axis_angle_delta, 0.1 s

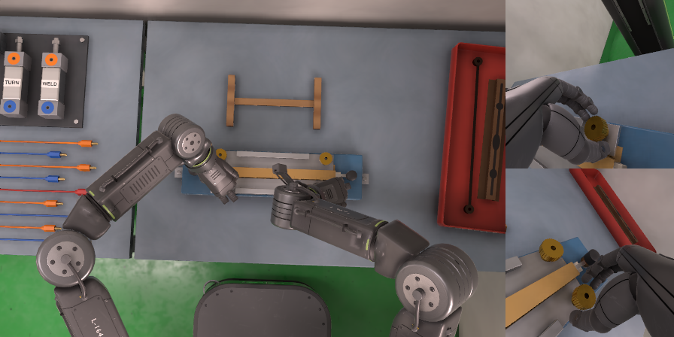R 489 -114 69, 0 1 -100, 35 -94 -1, 35, tips 12 15 105, 20 63 106, 5 64 105, -8 34 56, -18 32 50. L 489 116 71, -1 0 -100, 71 71 -1, 35, tips 13 -16 104, 20 -63 105, 5 -63 105, -8 -34 55, -18 -33 50. Base. Camera 404 35 1240, 11 1 -99, 3 -100 0

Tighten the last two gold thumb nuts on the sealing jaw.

right position: 0.0 0.0 0.0; rotation: 0.00 0.01 1.00 6.3; gripper: 3.6; thumb: 0.0 0.0 0.0; index: 0.0 0.0 0.0; middle: 0.0 0.1 0.0; ring: 0.0 0.0 0.0; little: 0.0 0.0 0.0
left position: 0.0 -0.1 0.0; rotation: 0.00 -0.04 1.00 6.3; thumb: 0.1 0.1 0.0; index: 0.0 0.0 0.0; middle: 0.0 0.0 0.0; ring: 0.0 0.0 0.0; little: 0.0 0.0 0.0
base: 0.0 0.0 0.0
